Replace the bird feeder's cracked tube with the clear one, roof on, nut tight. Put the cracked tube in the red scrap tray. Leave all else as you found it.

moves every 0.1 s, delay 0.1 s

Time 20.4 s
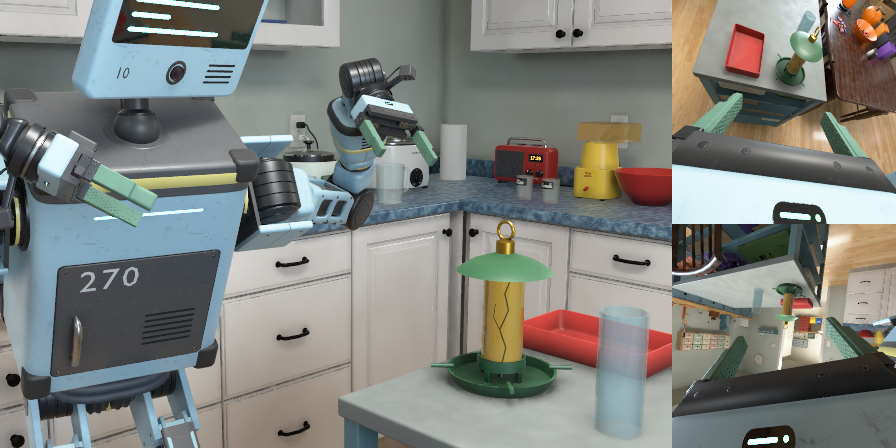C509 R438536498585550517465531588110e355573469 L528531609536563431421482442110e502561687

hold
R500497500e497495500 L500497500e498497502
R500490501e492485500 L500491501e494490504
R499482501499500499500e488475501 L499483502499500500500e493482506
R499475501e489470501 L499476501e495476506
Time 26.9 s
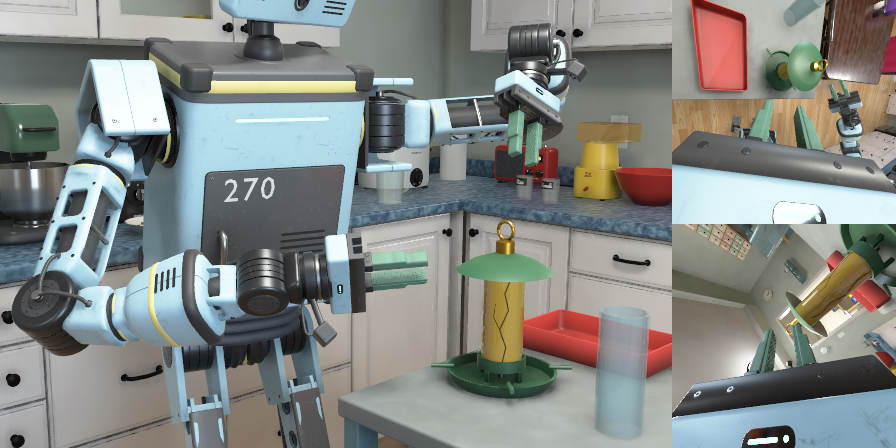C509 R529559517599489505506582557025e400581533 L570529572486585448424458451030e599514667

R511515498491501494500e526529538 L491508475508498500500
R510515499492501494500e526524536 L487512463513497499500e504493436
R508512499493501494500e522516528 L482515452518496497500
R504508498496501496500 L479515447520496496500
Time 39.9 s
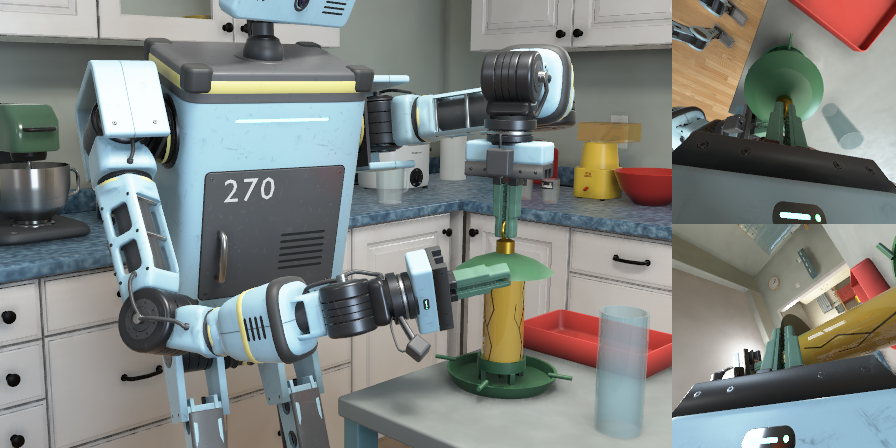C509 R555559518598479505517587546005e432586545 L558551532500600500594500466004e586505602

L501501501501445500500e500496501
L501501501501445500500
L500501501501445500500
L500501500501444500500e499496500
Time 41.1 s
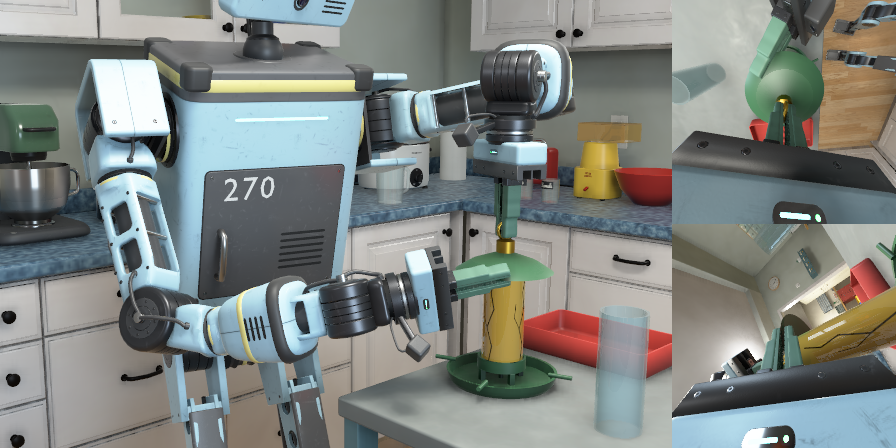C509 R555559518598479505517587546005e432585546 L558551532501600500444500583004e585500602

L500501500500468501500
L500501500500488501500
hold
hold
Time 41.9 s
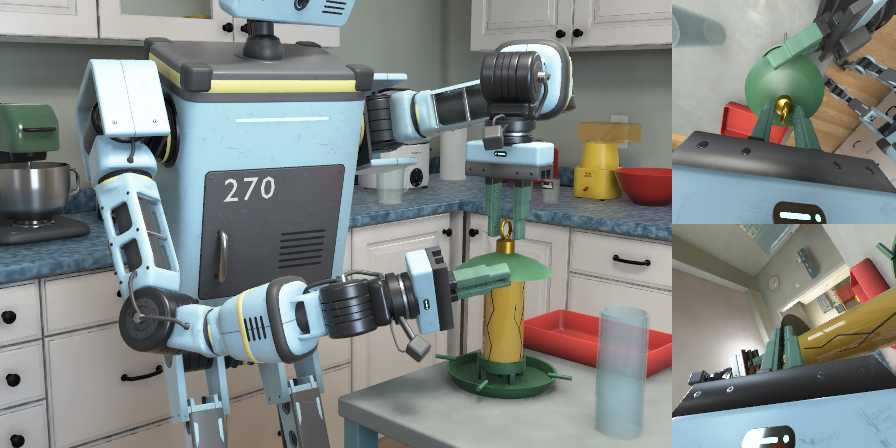C509 R555559518598479505517587546005e432585546 L558551532501600500423500564041e585500602

L500500500
hold
L500500500500504501500
L500500500500523501500e500499500
L500500500500544500500
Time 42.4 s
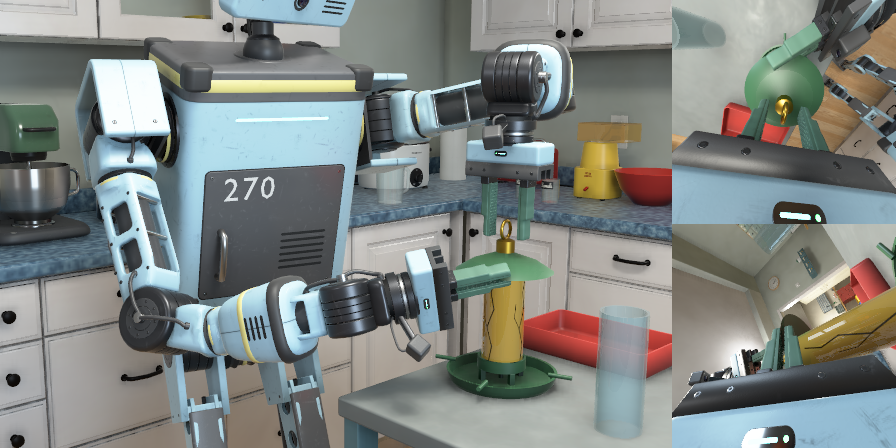C509 R555559518598479505517587546005e432585546 L558551532500600500428500569041e585500603

L500500500499553500500
L500500500499555500500
L500499500500556500500e500502500
L500500500500555500500
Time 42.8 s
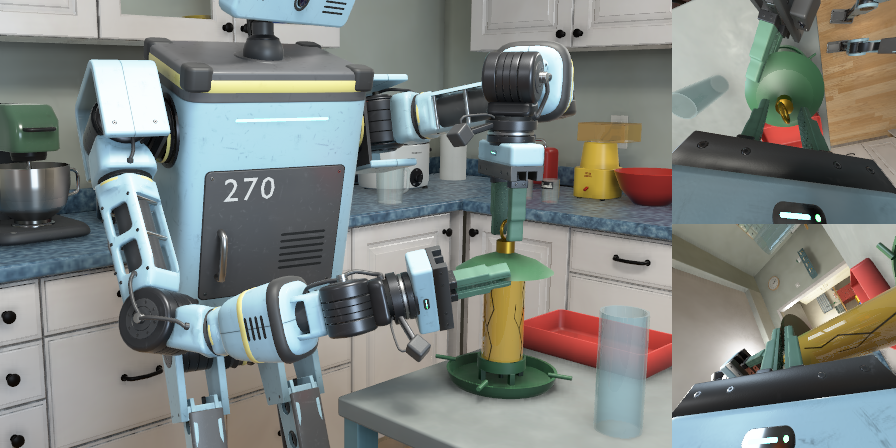C509 R555559518598479505517587546005e432585546 L558551532500600500499500600041e585502602

L500500500500555500500
L500501501500555500500e501503500
L500500500500555500500
L500499500500555501500
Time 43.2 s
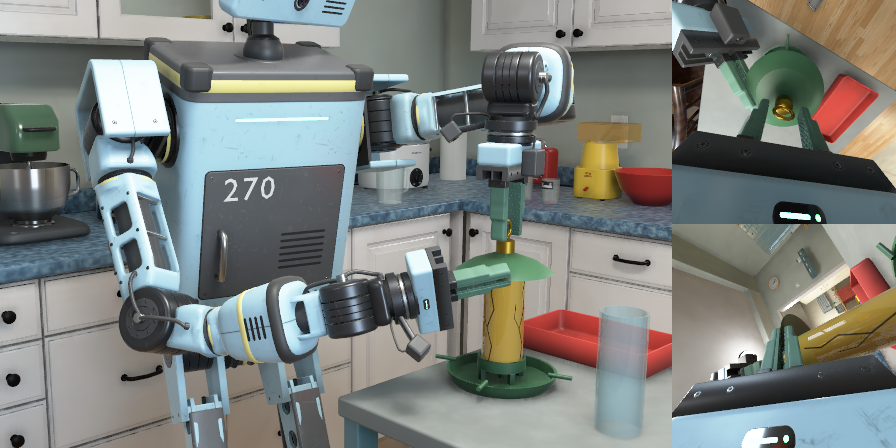C509 R555559518598479505517587546005e432586546 L558551532500600500573500568041e585503602

L499499500500555501500e500503500
L500501500499555500500
L500501500499555500500
L500501501500555500500e500501499
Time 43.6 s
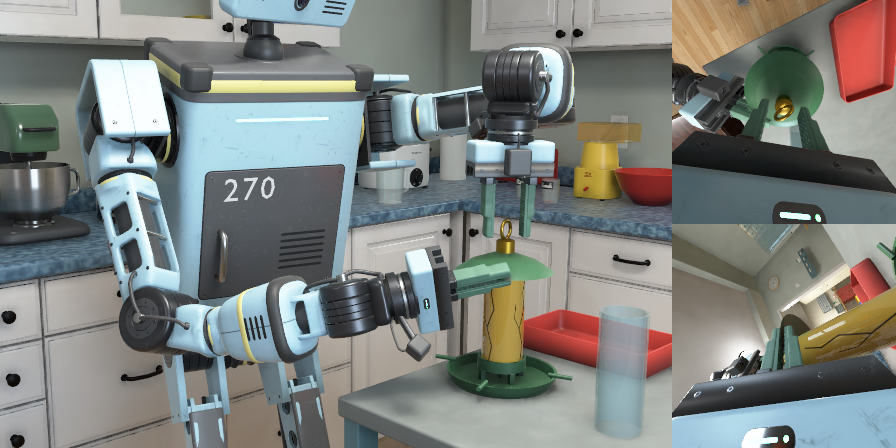C509 R555559518598479505517587546005e432585546 L558551532500600500600500491041e586506602

L500500500500556500500
L500499500499556500500
L500500500499555500500
L500500500500555500500e500501500
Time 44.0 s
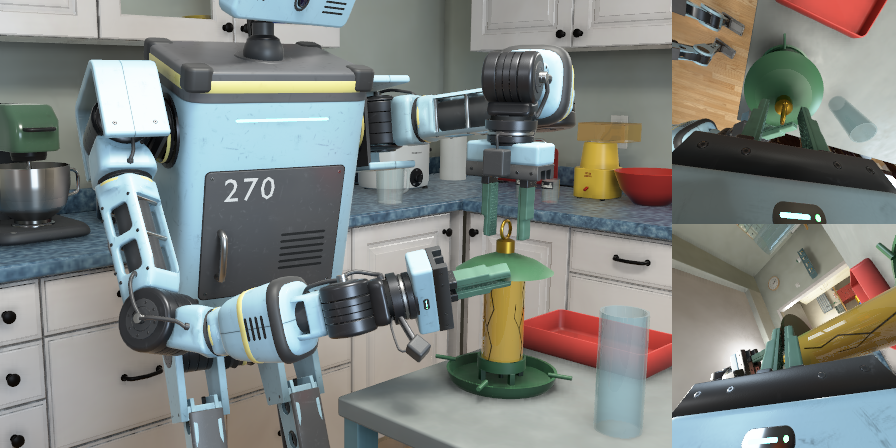C509 R555559518598479505517587546005e432585545 L558551532500600500560500420041e586507602

L500500500500555500500
L500499500499555500500
L500500500500555500500e500502500
L500500500500555500500
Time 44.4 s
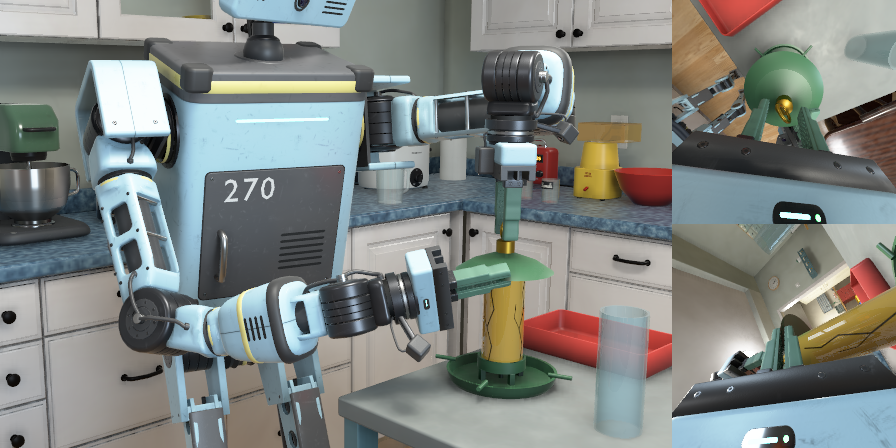C509 R555559518598479505517587546005e431586545 L558551532500600500481500402041e586507601

L500500500499555500500
L500500500499556501500e501501501
L500500501500556501500
L500500500500555500500
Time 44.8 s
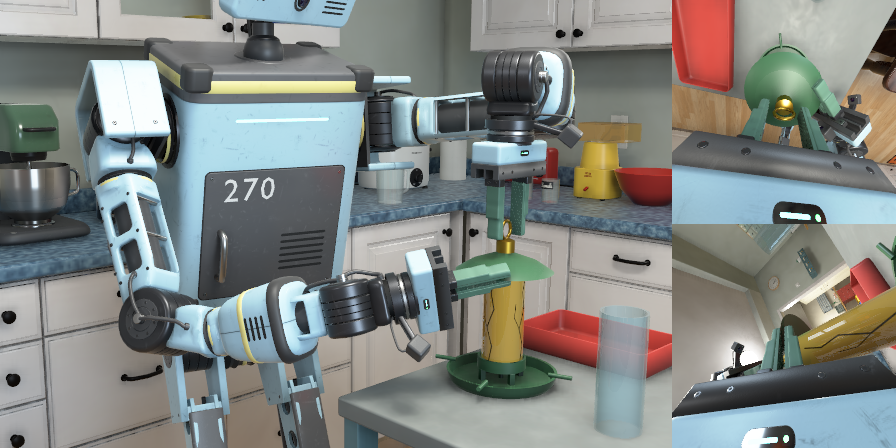C509 R555559518598479505517587546005e431586545 L558550532500600500414500449041e586508601

L500500500499555500500
L500500500499551500500e500500501
L500500500500532500500
L500500500500511500500
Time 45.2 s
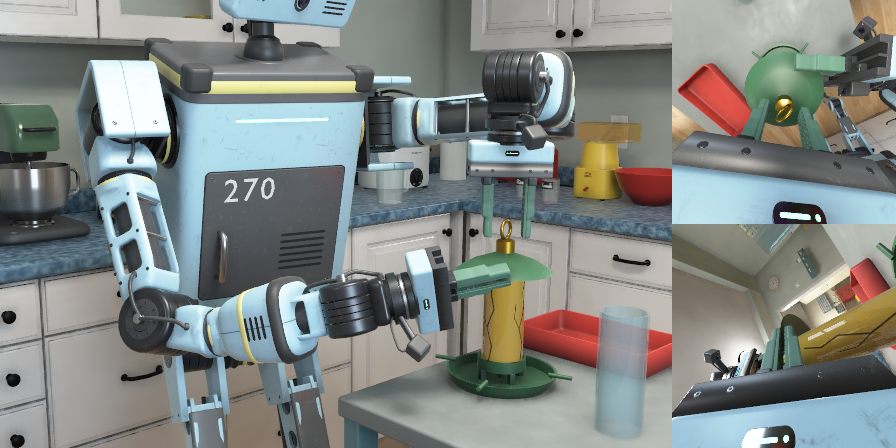C509 R555559518598479505517587546005e432585546 L558550532500600500403500523041e586509601

hold
L500500500500500500460
L500499500
hold
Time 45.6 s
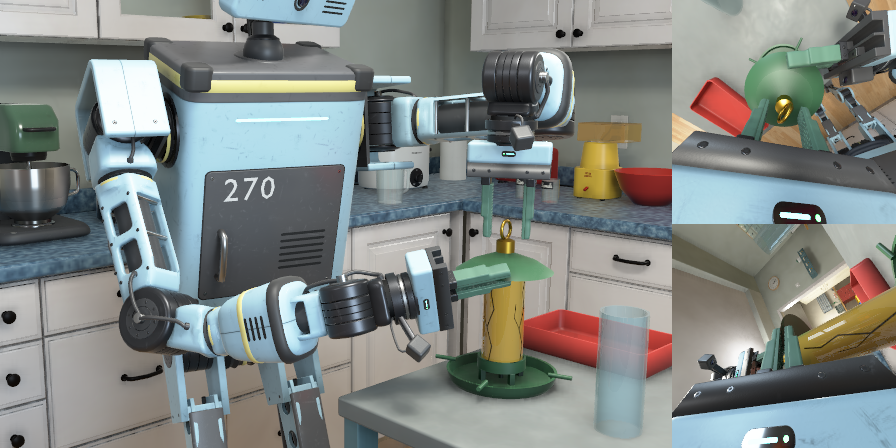C509 R555559518598479505517587546005e432585546 L558551532500600500404500527033e586509601

hold
hold
hold
L500500500500496500500
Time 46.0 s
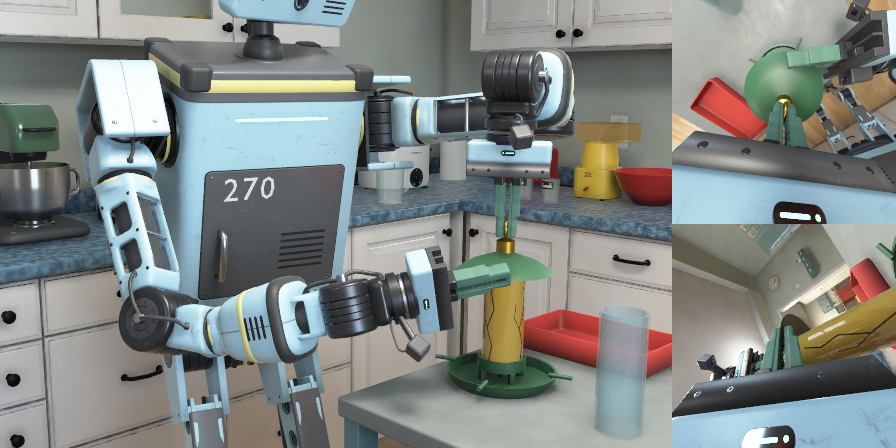C509 R555559518598479505517587546005e432585546 L558550532500600500404500527004e586509601

L500500500500477500500
L500500500500456500500
L500500500500446500500e501497501
L500500500501445500500
